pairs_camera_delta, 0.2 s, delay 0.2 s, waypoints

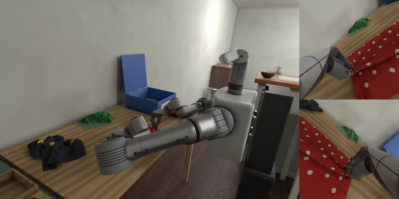R 32 185 1403, -19 91 36, -88 -32 35, 0, tips 17 42 135, 26 52 135, 6 52 136, -11 51 131. L -166 266 1101, -17 91 37, 79 35 -49, 0, tips 17 -43 134, 26 -55 136, 7 -52 135, -11 -51 131. Base. Camera 1426, 7 -95 -31

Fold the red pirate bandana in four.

R: position x=+7 y=+10 z=-1 rotation rx=-0.2 ry=+0.3 rz=-0.2 grip=+1 thumb thumb_x=+6 thumb_y=+43 thumb_z=-24 index index_x=-8 index_y=-24 index_z=-13 middle middle_x=+0 middle_y=-14 middle_z=-8 | L: position x=+6 y=+10 z=-1 rotation rx=-0.1 ry=+0.1 rz=-0.1 thumb thumb_x=+6 thumb_y=-43 thumb_z=-25 index index_x=-8 index_y=+27 index_z=-15 middle middle_x=-2 middle_y=+13 middle_z=-7 ring ring_x=+0 ring_y=-1 ring_z=+0 | base forward=+1 left=+0 turn_left=+0.0
